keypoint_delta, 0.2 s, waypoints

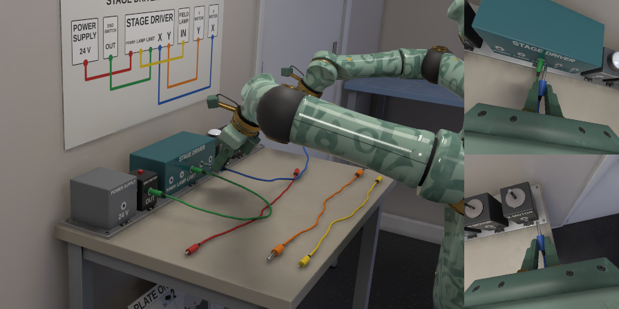R 161 473 1631, -43 87 23, 46 -1 89, 13. L -1 473 1322, -40 86 32, 46 -12 88, 13. Base. Camera 541, 2 32 95, 100 -6 0

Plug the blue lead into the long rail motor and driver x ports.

R494503494507500512495500489 L502503508494502488506499511 B500500500
